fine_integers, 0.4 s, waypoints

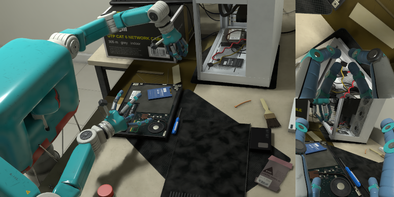R 386 150 147, 38 92 5, 82 -31 -48, 126, tips 0 -73 123, 72 0 123, 0 72 123, -72 0 123. L 429 540 130, 34 4 -94, -93 -15 -34, 20, tips 0 17 123, 17 0 123, 0 -16 123, -16 0 123. Camera 906 -751 936, -37 72 -59, 92 36 -14
38583,15041,14729,-15459,-5445,-11526,12610,0,-7258,12321,7241,0,12326,0,7239,12327,-7244,0,12325,42926,54009,12983,-21782,18631,-3446,1960,0,1656,12317,1665,0,12280,0,-1644,12286,-1641,0,12286

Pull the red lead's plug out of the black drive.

38600,15031,14715,-15459,-5443,-11525,12610,0,-7253,12323,7235,0,12329,0,7235,12329,-7235,0,12329,46294,61298,13201,-16489,21345,-3547,1948,0,1638,12270,1696,0,12293,0,-1676,12300,-1674,0,12300
